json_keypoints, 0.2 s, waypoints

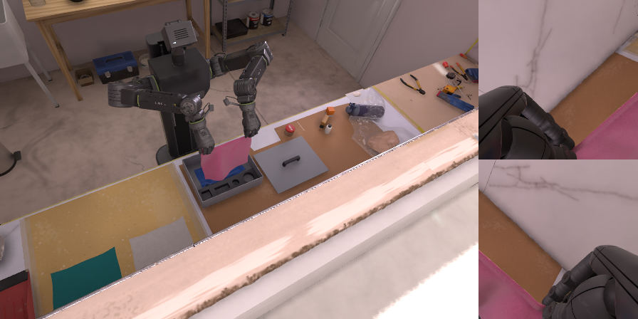R 587 -99 312, 0 3 -100, 100 3 0, 0, tips 13 35 105, 18 42 106, 2 39 106, -11 38 102, -24 40 92. L 591 78 314, 0 -3 -100, -100 8 0, 0, tips 13 -30 106, 18 -41 105, 4 -39 106, -11 -38 102, -24 -40 92. Base. Camera 1202 -383 1248, -46 33 -83, 49 87 7
{"right": {"points": [587.0, -102.6, 431.5, 577.1, -99.4, 311.5, 597.1, -98.8, 311.5], "thumb": [12.8, 35.1, 104.7], "index": [18.2, 42.4, 105.6], "middle": [2.4, 39.2, 105.8], "ring": [-10.9, 38.4, 101.7], "little": [-23.7, 40.0, 91.6]}, "left": {"points": [591.1, 81.4, 434.3, 580.7, 78.3, 314.4, 600.7, 76.8, 314.4], "thumb": [12.7, -30.2, 106.1], "index": [17.9, -41.2, 105.2], "middle": [3.9, -38.7, 105.9], "ring": [-10.5, -38.5, 101.7], "little": [-23.5, -40.3, 92.0]}, "base": [0.0, 0.0, 0.000]}

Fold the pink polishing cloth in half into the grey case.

{"right": {"points": [590.6, -108.1, 401.8, 581.5, -104.2, 281.8, 601.6, -103.3, 282.0], "thumb": [16.3, 65.1, 87.8], "index": [15.8, 25.6, 97.3], "middle": [4.0, 29.7, 100.5], "ring": [-10.9, 39.2, 101.7], "little": [-22.8, 40.6, 91.6]}, "left": {"points": [597.3, 78.1, 405.4, 588.1, 74.3, 285.4, 608.6, 73.1, 285.6], "thumb": [17.2, -66.2, 88.3], "index": [16.1, -24.5, 97.2], "middle": [4.3, -29.3, 100.7], "ring": [-10.5, -39.1, 102.5], "little": [-23.4, -40.3, 92.0]}, "base": [0.0, 0.5, 0.000]}
